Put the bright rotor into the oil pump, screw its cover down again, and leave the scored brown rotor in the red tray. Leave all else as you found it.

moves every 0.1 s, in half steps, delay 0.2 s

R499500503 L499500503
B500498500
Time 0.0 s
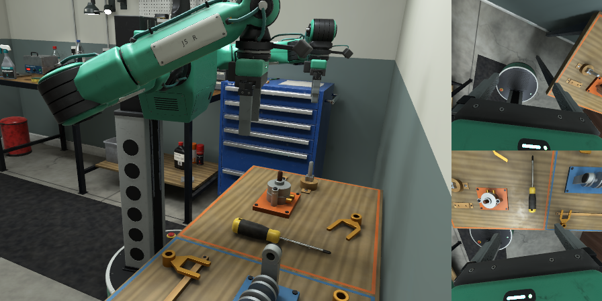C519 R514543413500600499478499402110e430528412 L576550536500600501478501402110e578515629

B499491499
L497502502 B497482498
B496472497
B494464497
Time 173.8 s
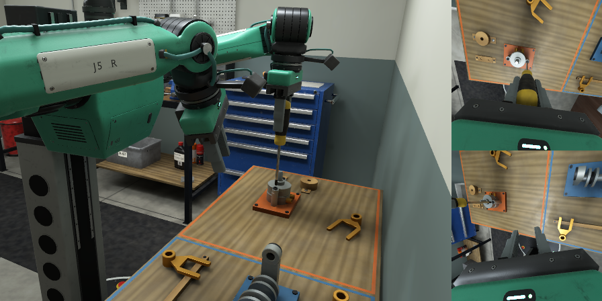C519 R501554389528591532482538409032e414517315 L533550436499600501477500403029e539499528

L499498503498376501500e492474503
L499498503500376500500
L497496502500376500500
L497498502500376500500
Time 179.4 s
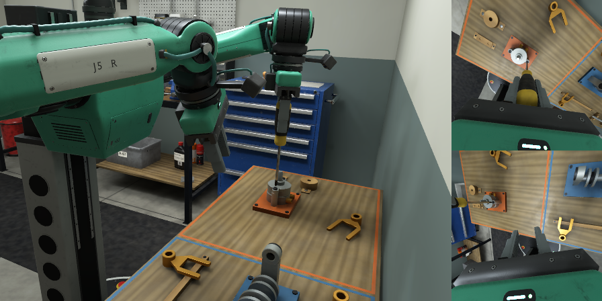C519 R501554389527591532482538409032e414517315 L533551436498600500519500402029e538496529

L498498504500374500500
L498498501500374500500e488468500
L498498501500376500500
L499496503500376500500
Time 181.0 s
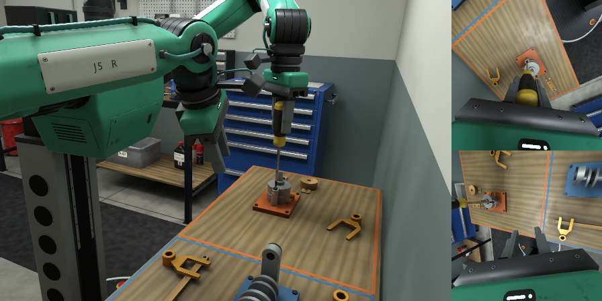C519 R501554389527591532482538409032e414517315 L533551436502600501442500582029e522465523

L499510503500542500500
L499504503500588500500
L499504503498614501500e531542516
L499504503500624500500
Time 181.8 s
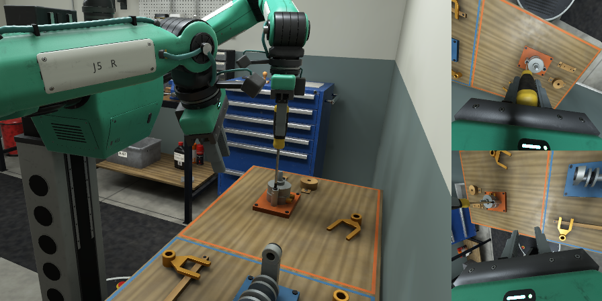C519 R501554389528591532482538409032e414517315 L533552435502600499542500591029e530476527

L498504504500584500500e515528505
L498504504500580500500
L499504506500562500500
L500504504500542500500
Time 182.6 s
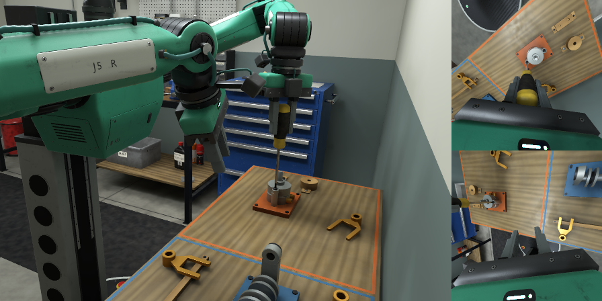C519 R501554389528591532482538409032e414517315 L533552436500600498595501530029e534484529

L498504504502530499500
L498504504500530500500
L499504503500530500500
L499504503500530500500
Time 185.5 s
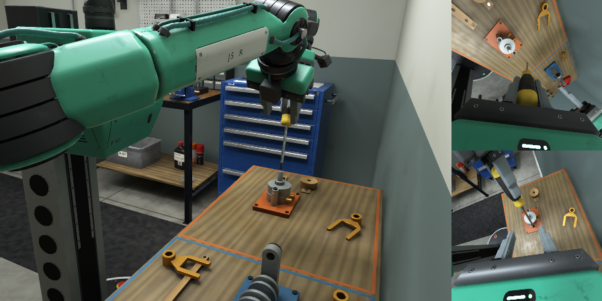C519 R534538420520576561590510459048e456518327 L538541442485584447512449415029e538513562

R523532552501486487500 L506504487469534477500
R513538544 L500500493485516488500
R506536536 L498498497495506496500
R503526524
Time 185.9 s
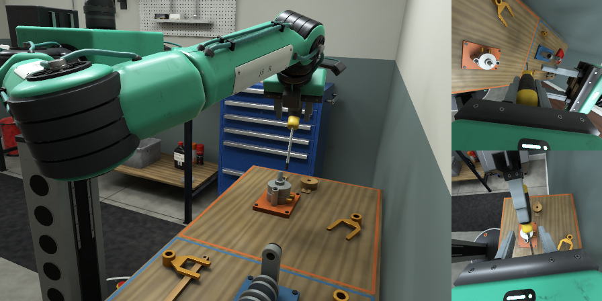C519 R540544431519574565596500472048e465523333 L540543439481572433480431431029e538524565

R501516513500500500460
R500506507500500500460
R498500504500500500465 L497498502
hold
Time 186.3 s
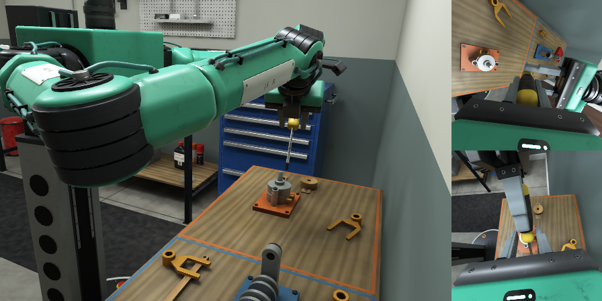C519 R541548434519574565596500472026e467524334 L540543439480572434479431431029e538524565

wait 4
L498498501499498498529
hold
hold
hold
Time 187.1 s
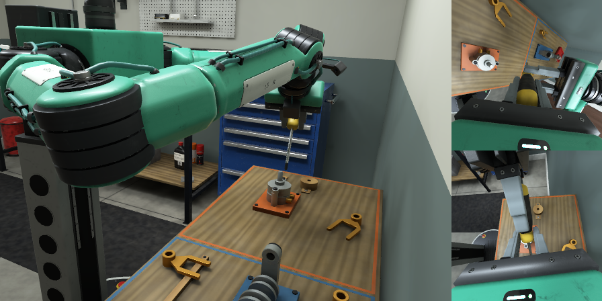C519 R541548435519574565596500472026e467524335 L540543439481572433479431431045e538524566

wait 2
L499492506
L502482515
L507464533
L512444552
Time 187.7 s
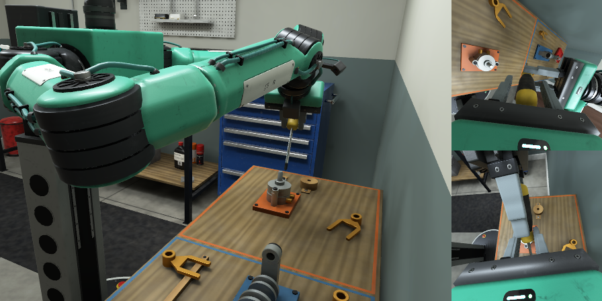C519 R541548435519574565596500472026e467524335 L540542440481572433479431431058e537523567

R496500493495494496500 L516430566
R492504484486484490500 L518426569
R487512465473468479500e497484499 L515432561e484476534
R481520444457446470500e496476498 L510448546e488478522
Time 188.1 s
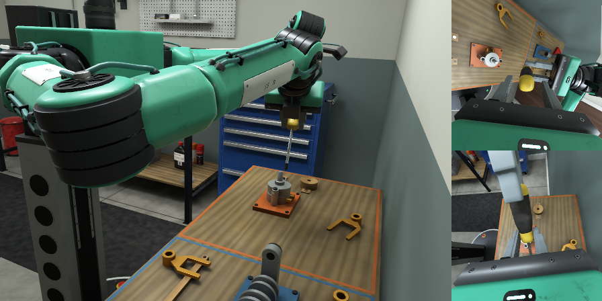C519 R541548434518575563597498474026e467524334 L543530451482572433479431431058e534519575

R476522428447430469500e496478498 L504470526
R475524419444420472500e497474499 L501486509
R475530419445412476500 L499496503
R474536422444408483500 L497498499500502500500
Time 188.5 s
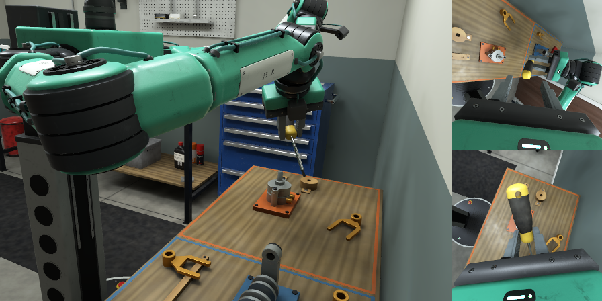C519 R537552422512589544596477519026e465519334 L546521459481572433479430431058e532516579

R474548429449410490500
R477558441456420497500e509500506
R478572455466438503500e508512505
R484584467481462503500e503526501
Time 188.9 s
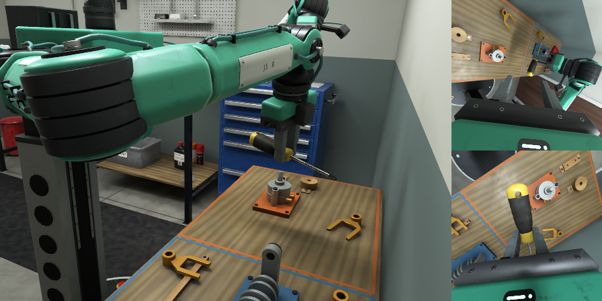C519 R532561406504599513561488579026e466518334 L546521459481572433479431431058e532516579

R489592479491482501500e498540497
R491594486e495542496
R494590494e496544498
R496582498e502542503
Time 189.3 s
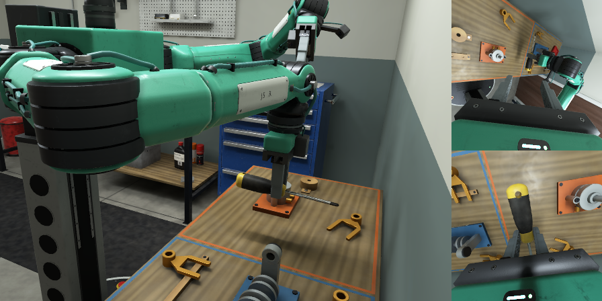C519 R529580400500600500539500592026e465524333 L546521459481572433479430431058e532516579

R498568501e501534502
R497552502e502528503
R498530501e501516502 L498496501
R498518501e505506504
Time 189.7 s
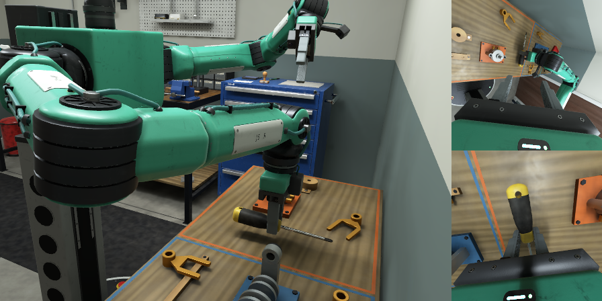C519 R529596399500600500539500592026e465532333 L546521459481572433479431431058e532516579

R498508501500500500516e505506504
Re500504500
hold
hold
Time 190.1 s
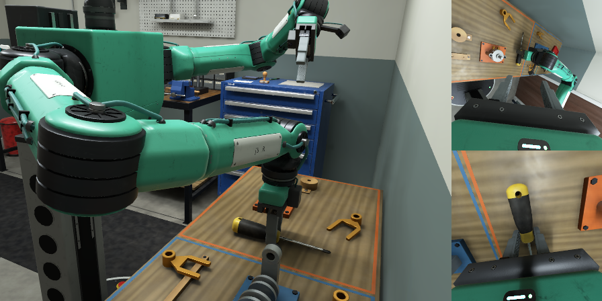C519 R529600399500600500539500592042e465533333 L546521459481572433479431431058e532516579

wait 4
R498498501 L497498499
R499498503
hold
hold
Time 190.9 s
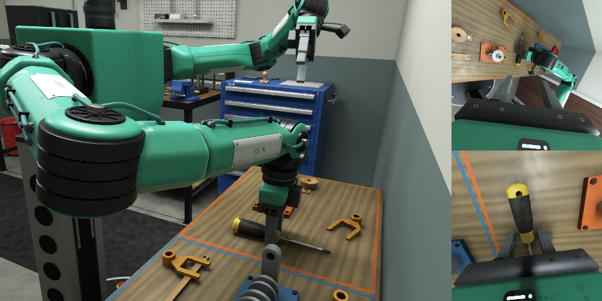C519 R529600399500600500539500592042e465533334 L546521459481572433479431431058e532516579

hold
R497486499
R497472499
R497450499
R498430501
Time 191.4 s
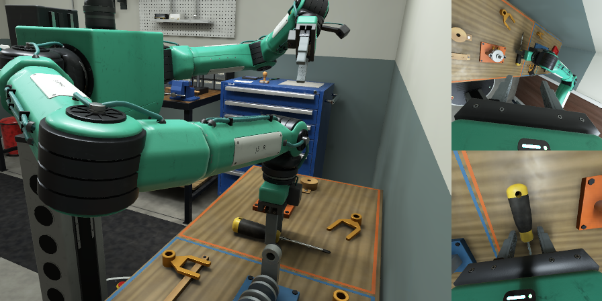C519 R529597399500600500539500592042e465532333 L546521459481572433479431431058e532516578

R499410503e506456501
R502398506e508450505 Le502506496
R503392512e515452512
R507390519e521452518
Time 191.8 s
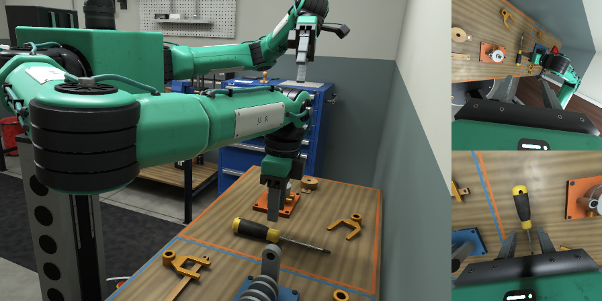C519 R529580400500600500539500592042e465524333 L546521459481572433479431431058e532517578

R510402527e528456525
R513412532e531458530
R512432530e527464528
R509456522e520478520
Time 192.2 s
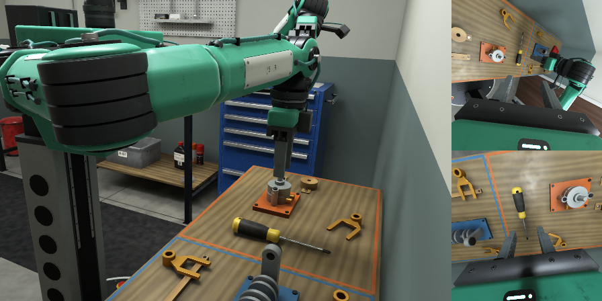C519 R532559405500600500539500592042e470514337 L546521459481572433479431431058e532517578

R503480512 L497498499
hold
hold
hold
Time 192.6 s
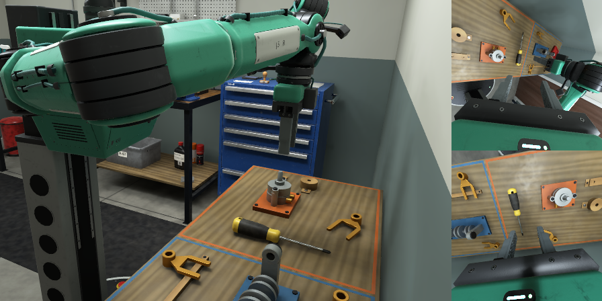C519 R533554408500600500539500592042e472511340 L546521459481572433479430431058e532517578

hold
hold
hold
hold
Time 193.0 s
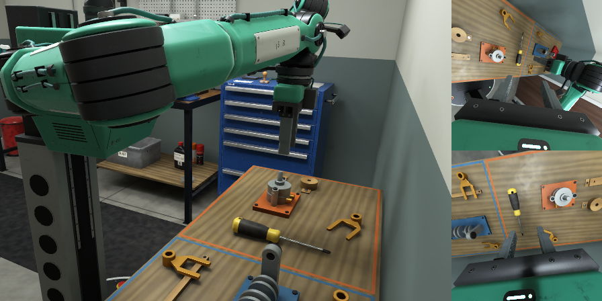C519 R533554408500600500539500592042e472511340 L546521459481572433479430431058e532517578

hold
hold
hold
hold
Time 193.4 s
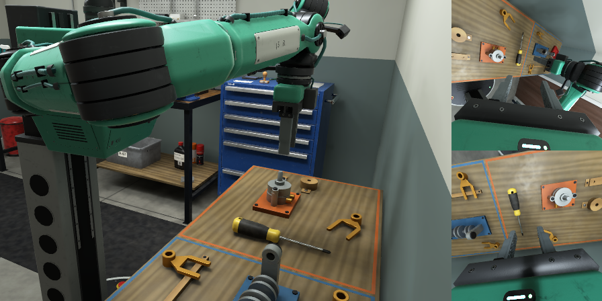C519 R533554408500600500539500592042e472511340 L546521459481572433479431431058e532517578

done
